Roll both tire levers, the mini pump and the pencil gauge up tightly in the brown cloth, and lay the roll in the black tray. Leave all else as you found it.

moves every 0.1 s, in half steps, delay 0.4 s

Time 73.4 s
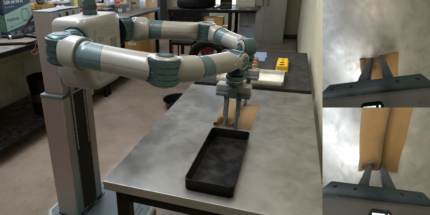C522 R568646556496600501593504462026e501573505 L591646613497600501593503463026e557574689

R498504498500500500494 L498506500502500500495
L498506500502500500495
hold
hold
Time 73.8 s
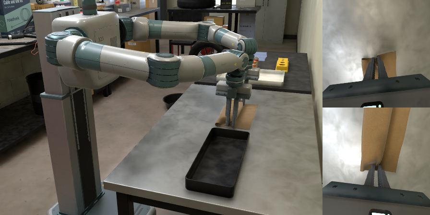C522 R568646556497600502593504462008e501573505 L591646613497600501593503463010e557574690

L498508500500500500500
R498504498498500500490
hold
hold
R498504498500500500500
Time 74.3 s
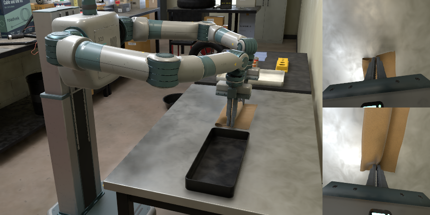C522 R568646556497600502593503462005e501573505 L591646613497600501593504462006e557574689

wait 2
R498500498 L498502502
R496494498 L496496502
R494482498 L494484502
R490466501500500498500 L490470503500500498500
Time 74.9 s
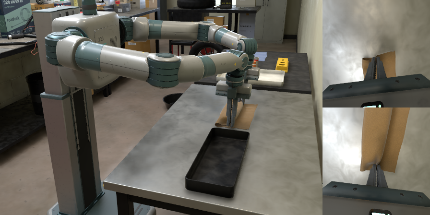C522 R568646556497600502593503463004e501573505 L591646613497600501593504462006e557574689

R484452503498500496500e500470494 L486454505500500496500
R482444503498500496500e497464490 L485444507498500494500e500488506
R482436503498500496500 L485436507e499468512
R486432503 L486430503
R488430503 L488428503500500498500
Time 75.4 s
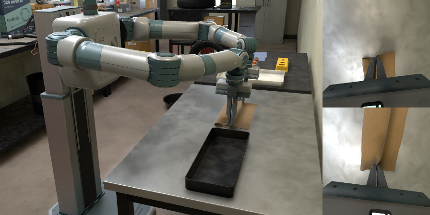C522 R567644556497600501593503462004e500571504 L590644613497600501593503462006e557572690

R488434501 L490430503
R492446501 L492444503
R492460501 L494460502
R494478498 L494478500
